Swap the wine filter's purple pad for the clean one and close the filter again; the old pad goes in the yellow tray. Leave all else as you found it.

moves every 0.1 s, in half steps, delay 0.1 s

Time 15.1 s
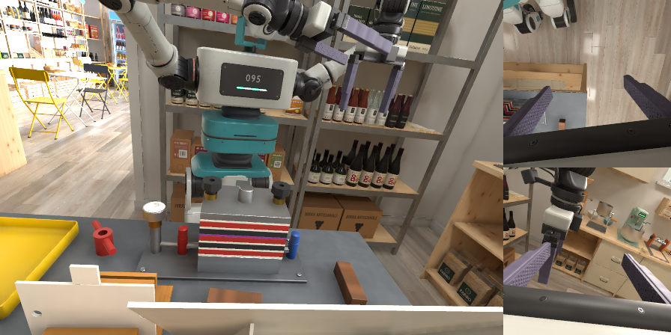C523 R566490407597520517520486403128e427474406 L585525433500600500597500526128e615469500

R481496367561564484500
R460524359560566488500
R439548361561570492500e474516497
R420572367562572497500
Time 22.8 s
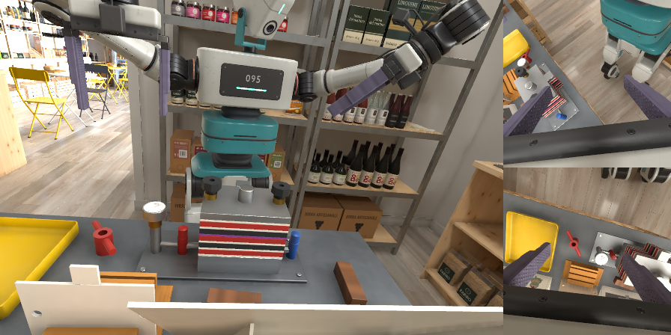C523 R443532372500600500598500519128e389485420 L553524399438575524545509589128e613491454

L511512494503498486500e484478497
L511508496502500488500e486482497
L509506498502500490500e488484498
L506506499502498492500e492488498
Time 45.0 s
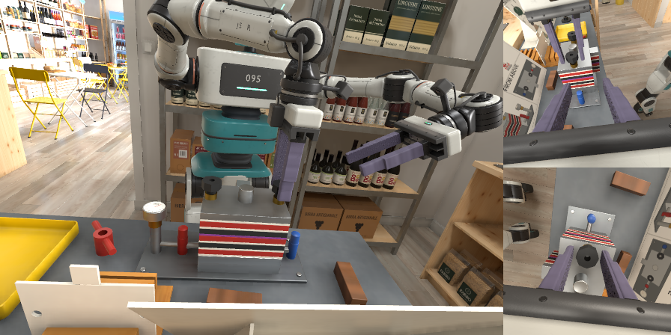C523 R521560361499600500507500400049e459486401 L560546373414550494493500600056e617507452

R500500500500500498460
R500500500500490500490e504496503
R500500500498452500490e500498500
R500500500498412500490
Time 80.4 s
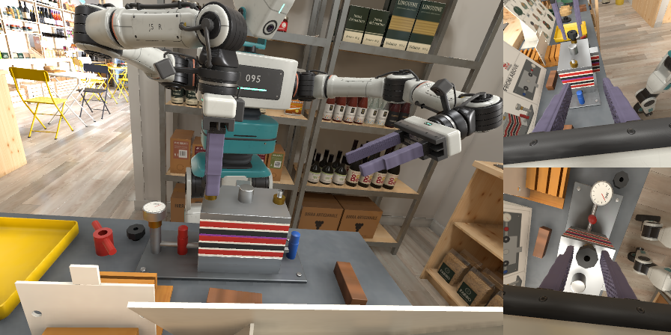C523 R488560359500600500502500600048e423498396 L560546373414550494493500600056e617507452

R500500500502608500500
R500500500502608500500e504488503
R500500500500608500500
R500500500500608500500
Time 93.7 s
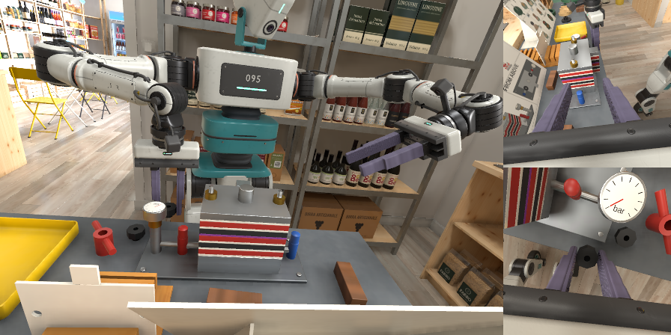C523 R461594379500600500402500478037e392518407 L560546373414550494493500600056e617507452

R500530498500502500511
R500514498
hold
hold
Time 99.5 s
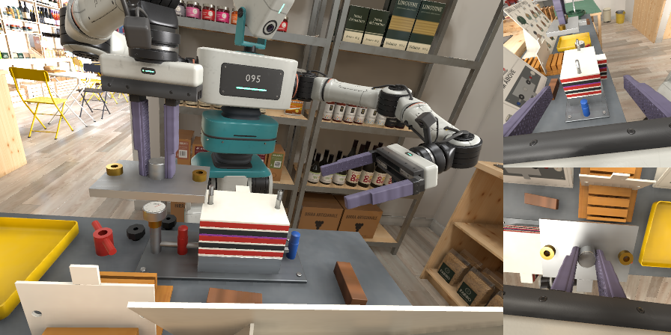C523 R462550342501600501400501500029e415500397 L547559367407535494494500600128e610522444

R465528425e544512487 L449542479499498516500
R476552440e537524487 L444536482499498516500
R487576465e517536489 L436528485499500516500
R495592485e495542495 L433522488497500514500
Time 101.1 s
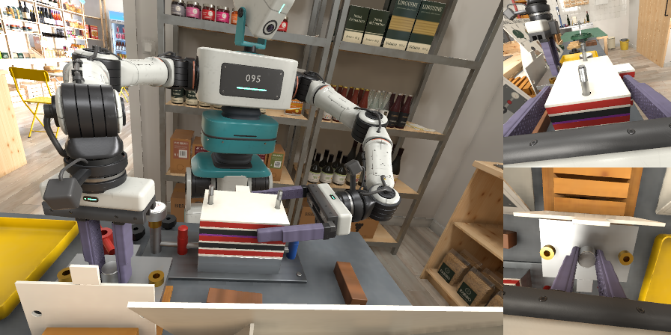C523 R454589326500600500400500501029e420518393 L510574360402517493493500600128e593537434

L500500502500500500460
L500500502500500500460
L500500500500500500460
L502500500500500500460
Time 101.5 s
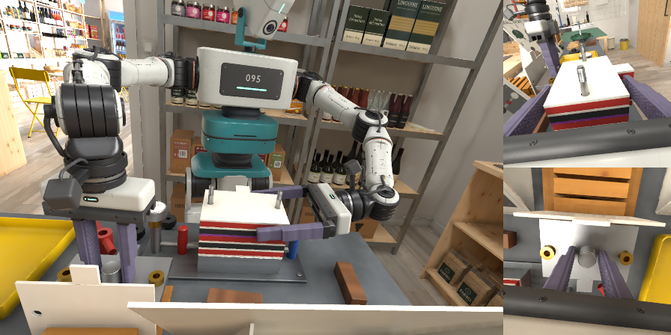C523 R454589326500600500400500501051e421518393 L510574360402517493493500600115e593537434

L500500500500500500460
L500500500500500500490
L500500500500500500490
L500500500500500500490
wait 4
L500490500
L500478500
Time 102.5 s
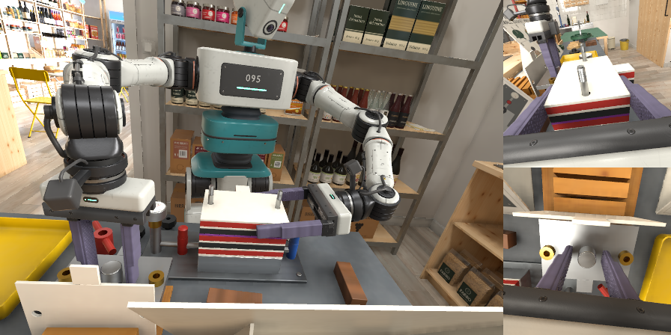C523 R454589326500600500400500501052e421518393 L510574360402518493493500600110e593537434

L500464500
R502496502 L500456500
R502482502 L502446500
R500462502 L500442502499502504500
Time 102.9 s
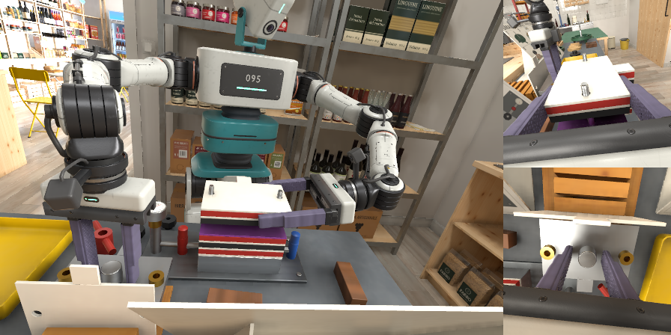C523 R454587327500600500400500501052e420517394 L510565360402518493493500600110e597531434

R499444504 L500444500
R501434506500500500494 L502450500
R501420513e491458506 L505452503e514470503
R506414522496500499500e480452510 L513458505
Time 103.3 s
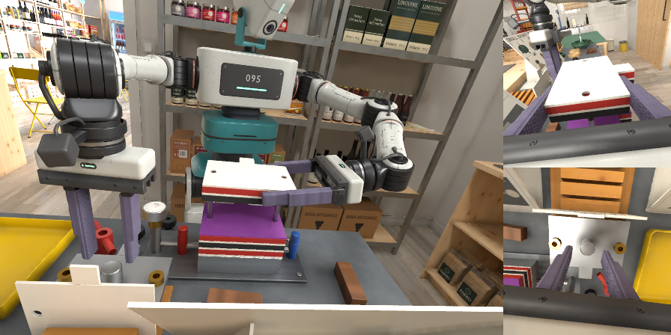C523 R455575328500600500400500501052e420513394 L511555360402518494493500600110e598527435

R515426538488498500500 L531470508
R524444552482498500500 L544486513
R531462566478498499500 L558494518
R539480580474498499500 L571496523
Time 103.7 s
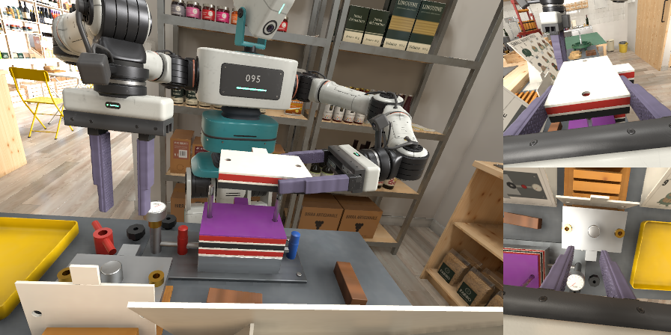C523 R459560337500599488400500500046e410505398 L518550362402518493493500600110e603523437

R541490588474498499500 L583498525
R543492589474498499500 L588498527e536496534
R550494584474498499500 L591498525e532496533
R557496579476498499500 L591498525e528498532
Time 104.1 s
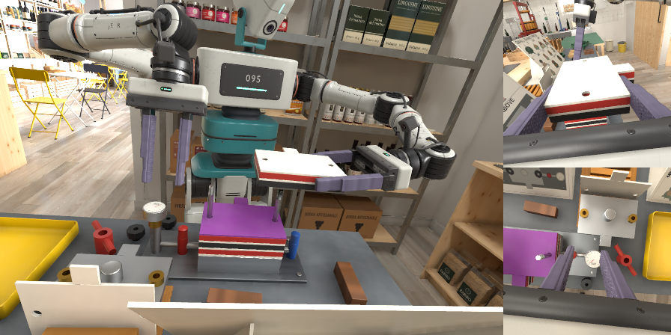C523 R469557358501593464400500498046e398503405 L540550369402517493493500600110e613522446

R569500572476496499500 L586498526e524500530
R580502559474496499500 L583498525e519500524
R589506545474498499500 L573498521
R593508532474498499500 L562498517
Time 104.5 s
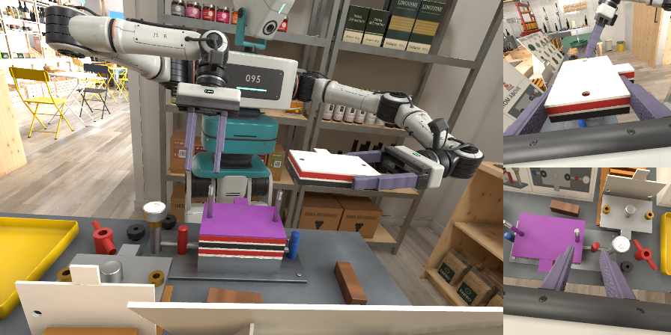C523 R484557370503585448400500496046e405500402 L556550374402517493493500600110e616522451

R587518522476498499500e605490469 L548500514
R574532516478498497500 L538498512
R550544504482498498500 L523496507
R525550497486498499500
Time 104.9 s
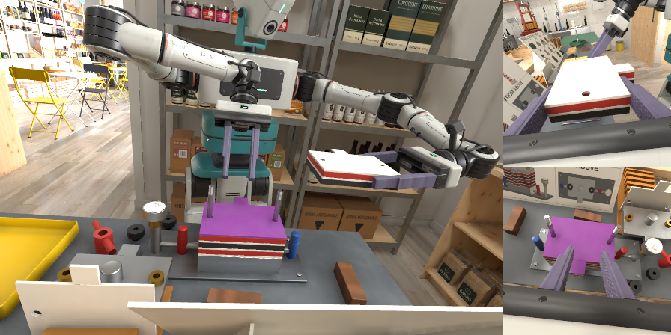C523 R502563375504574433400500494046e428499395 L567550377402517493493500600110e618523453

R509546494492498498500
R503536496
R500522498
hold
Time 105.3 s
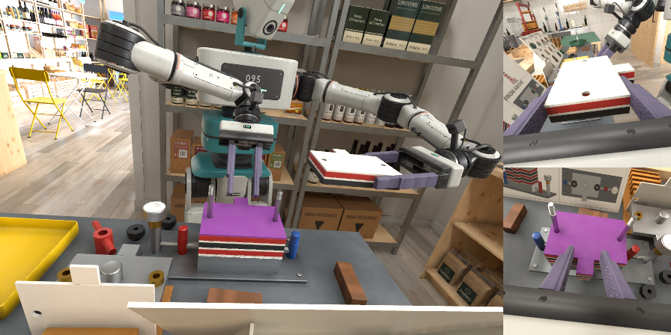C523 R504572373505571429400500494046e434505393 L567550377402518493493500600110e618523453

hold
hold
hold
R500506500500498500500
R498512502
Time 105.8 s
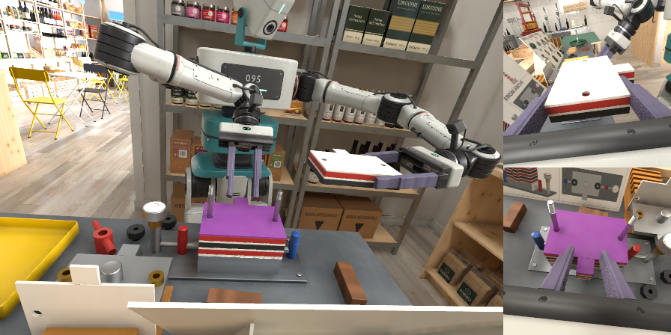C523 R504573373505571429400500493046e434505393 L567550377402517493493500600110e618523453

R498514502
R500510502
R500506500
hold
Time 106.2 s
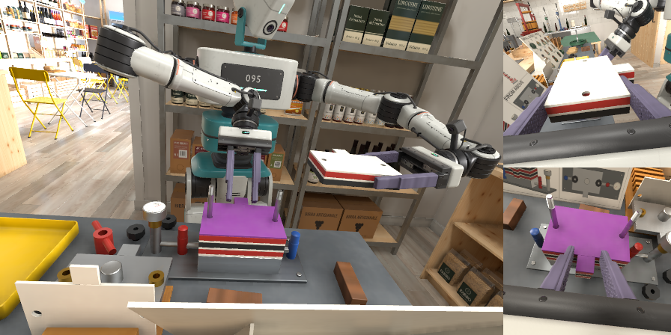C523 R504575373505571429400500493046e434507392 L567550377402517493493500600110e618523453

hold
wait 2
R500500502500498500460
R500500502500498500460
R500500500500500500460
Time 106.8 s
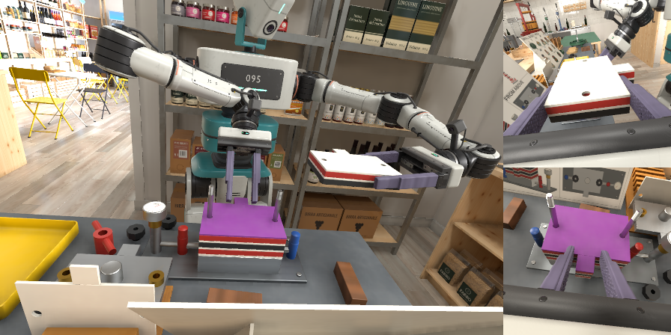C523 R504575373506571430400500492046e434507392 L567550377402517493493500600110e618523453

hold
hold
R500500500500500500468
hold
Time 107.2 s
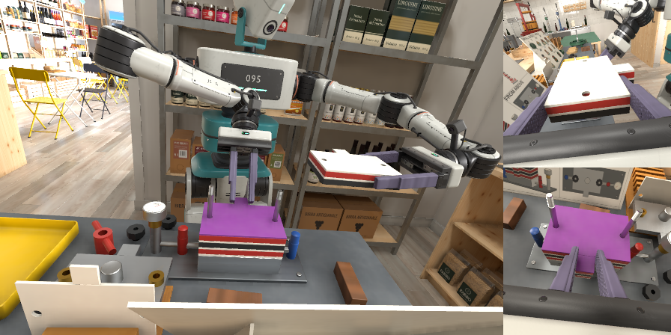C523 R504575373506571430400500492031e434507392 L567550377402517493493500600110e618523453

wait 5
R500486502
R500472500
R500456500 L500498502
R500444500
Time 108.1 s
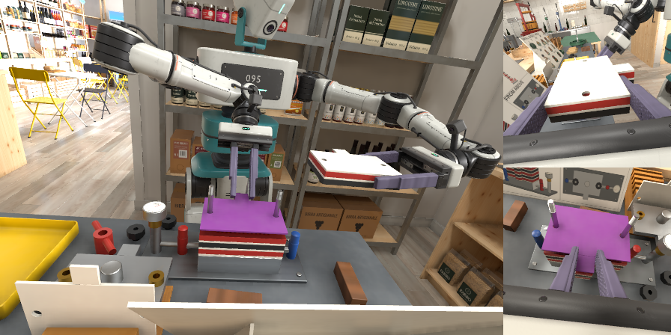C523 R504571373506571430400500492031e433505393 L567550377402517493493500600110e618523453

R498436500
R498432500
R500440500
R500456500
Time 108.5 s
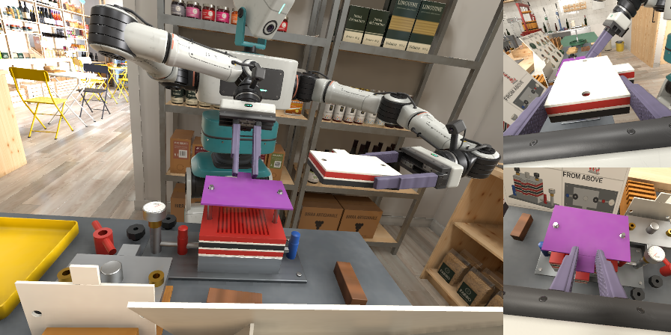C523 R504557373506571430400500492031e430498395 L567550377402517494493500600110e618523453

R500476500
hold
hold
hold
R479500494
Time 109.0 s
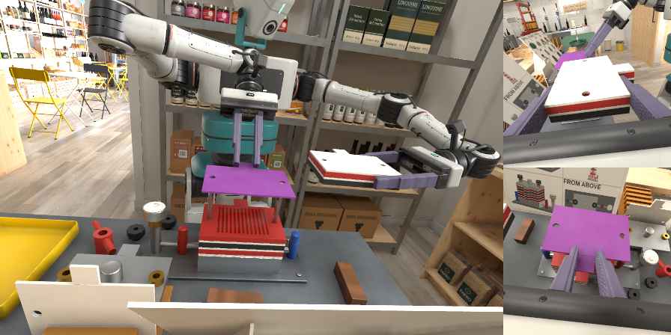C523 R504553373506571430400500492031e430495396 L567550377402517493493500600110e618523453

R458500485
R441500478e432502514
R428500473
R417498468
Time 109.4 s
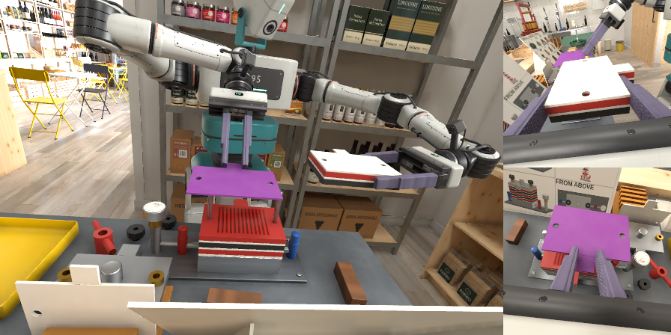C523 R496553370506571430400500492031e420496397 L567550377402517493493500600110e618523453

R409498465498502502500
R405500466
R403500467
R400500471
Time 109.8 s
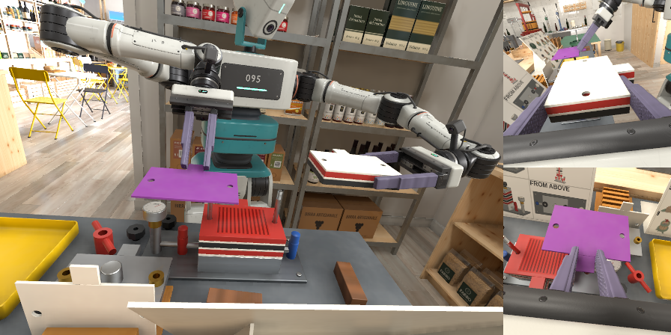C523 R476553363505570429400500493031e398500406 L567550377402517493493500600110e618523453

R399500473
R401500477
R400500481
R399500485498502500500
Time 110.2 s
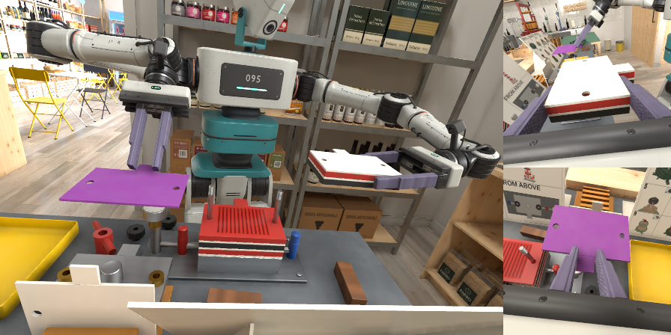C523 R454553357505570429400500492031e377509423 L567550377402517493493500600110e618523453

R396502489
R396502491
R397502493
R399502495
